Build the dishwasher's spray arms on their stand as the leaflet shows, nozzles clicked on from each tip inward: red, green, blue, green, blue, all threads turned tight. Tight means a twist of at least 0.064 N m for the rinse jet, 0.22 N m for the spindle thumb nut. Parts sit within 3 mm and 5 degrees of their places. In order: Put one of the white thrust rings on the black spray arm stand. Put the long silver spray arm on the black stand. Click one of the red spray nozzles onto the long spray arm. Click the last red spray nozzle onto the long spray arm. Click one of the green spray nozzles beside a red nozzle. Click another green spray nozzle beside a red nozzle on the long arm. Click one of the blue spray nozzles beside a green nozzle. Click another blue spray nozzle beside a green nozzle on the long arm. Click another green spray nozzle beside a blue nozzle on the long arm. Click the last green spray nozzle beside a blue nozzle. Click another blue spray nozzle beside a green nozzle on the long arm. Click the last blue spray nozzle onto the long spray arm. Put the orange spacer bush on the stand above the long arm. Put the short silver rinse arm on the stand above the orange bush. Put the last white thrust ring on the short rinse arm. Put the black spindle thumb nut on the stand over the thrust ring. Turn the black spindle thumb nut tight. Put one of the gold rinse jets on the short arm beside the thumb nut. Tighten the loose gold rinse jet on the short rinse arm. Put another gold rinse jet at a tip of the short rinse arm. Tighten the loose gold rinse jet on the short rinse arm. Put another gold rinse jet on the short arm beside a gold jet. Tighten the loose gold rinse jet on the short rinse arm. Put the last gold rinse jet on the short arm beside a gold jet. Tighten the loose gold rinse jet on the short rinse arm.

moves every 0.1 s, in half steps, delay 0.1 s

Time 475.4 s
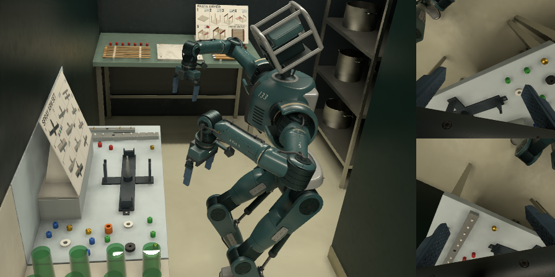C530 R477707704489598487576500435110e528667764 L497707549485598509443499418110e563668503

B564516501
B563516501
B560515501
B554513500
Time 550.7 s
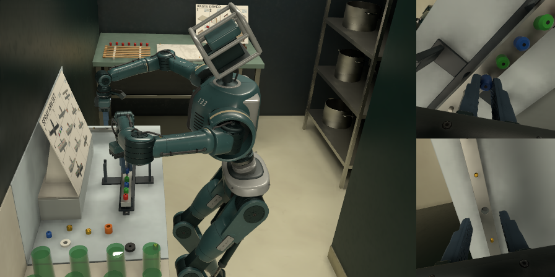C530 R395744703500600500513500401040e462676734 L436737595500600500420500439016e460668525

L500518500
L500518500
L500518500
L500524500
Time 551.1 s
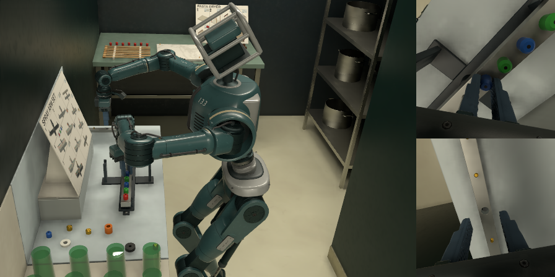C530 R395743703500600500513500401040e462676734 L436739595500600500421500439016e460669525

L500524500
hold
hold
hold
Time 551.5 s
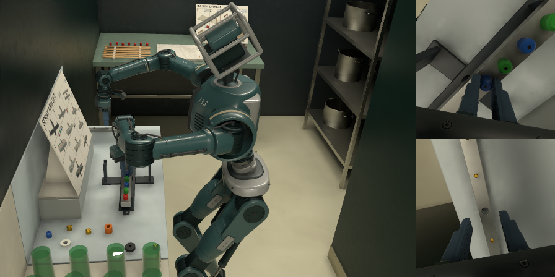C530 R395744703500600500513500401040e461676734 L436740595500600500420500439016e460670525

L500510500
L500498500
L500496500
hold
hold
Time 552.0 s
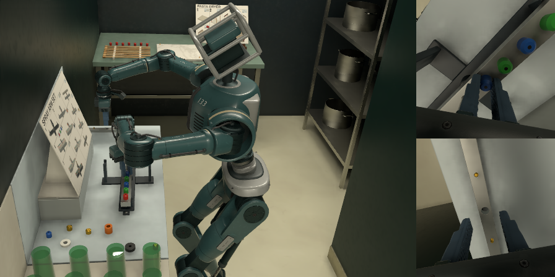C530 R395744703500600500513500401040e462676734 L436740595500600500420500439016e460670525

hold
hold
L500496500500500500515
hold
L500498500
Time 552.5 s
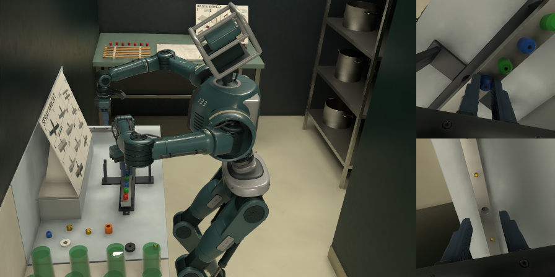C530 R395744703500600500513500401040e462676734 L436739595500600500420500439022e460669525

hold
L500490498
L501470496e505476495
L503460476500496500500
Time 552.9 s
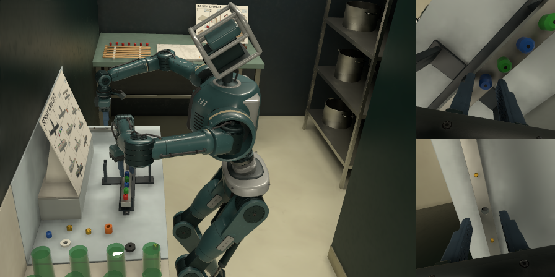C530 R395744703500600500513500401040e462676734 L436737594500600500421500439031e460667525

L507464444500492502500
L503472413502484502500
L495480393504474503500
L484490385504464503500
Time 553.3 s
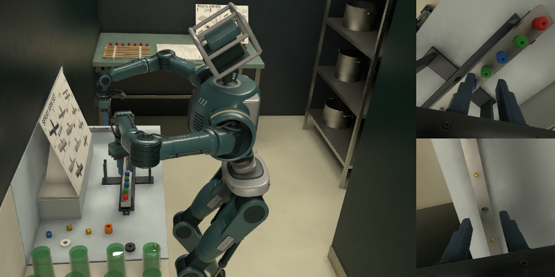C530 R395744703500600500513500401040e462676734 L437730580499600501427500432031e471665510

L472498384503458505500e572502433
L457504386503454507500
L444508393503452507500
L432514401503450507500
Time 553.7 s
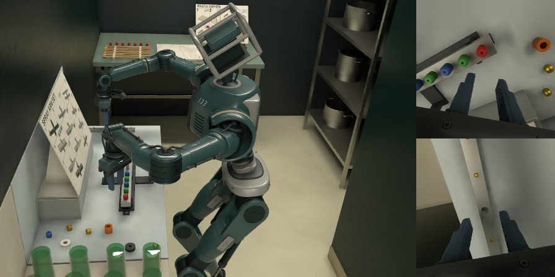C530 R395744703500600500513500401040e462676734 L430730555494600503452500412031e485667498

L420520407502450509500
L411524415500452508500
L404526426500454508500e469508520
L398530439500458508500e453512533
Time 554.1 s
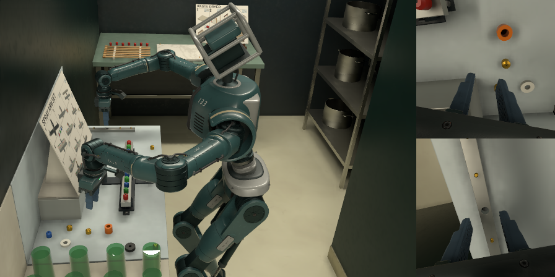C530 R395744703500600500513500401040e462676734 L412734535488599502487500401031e483670499

L392534448498462508500e440518547
L400536460499474506500
L417534476499486504500
L445526489
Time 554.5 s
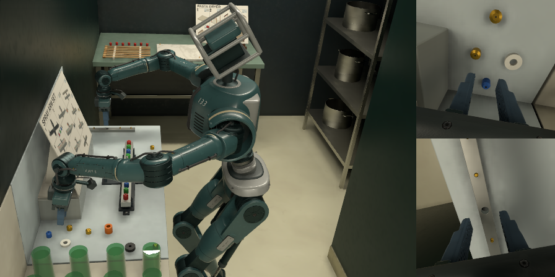C530 R395744703500600500513500401040e462676734 L390741524484599499511501401031e470675510

L474512499498498502500
hold
hold
hold
